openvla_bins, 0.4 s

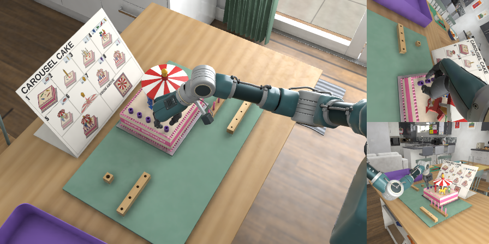R -54 7 1232, -7 40 91, -95 26 -19, 11, tips 15 29 124, 15 65 125, 7 45 65, -10 42 57, -22 41 52. Base. Camera 1143, 0 -57 -82

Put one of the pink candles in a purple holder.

145 80 92 123 134 137 29 128 128 128 128 128 128 127 127 131 128 127 132 129 127 132 128 128 128
